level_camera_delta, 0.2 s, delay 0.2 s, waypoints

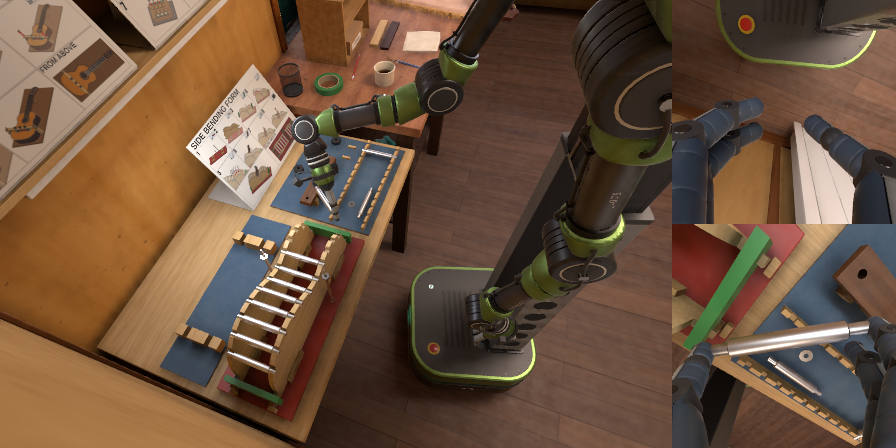R -120 920 713, 0 100 0, -40 0 92, 118, tips 0 -69 147, 12 72 147, -12 60 151. L 337 1186 352, 0 100 0, 100 0 -9, 34, tips 0 26 146, 12 -25 147, -12 -25 147. Base. Camera 1846, -8 83 56, 99 10 0

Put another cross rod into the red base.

R492474446500460500486t500509502i500485504m500500500 L499500500500500500501t500500500i500500500m500500500 B499500500
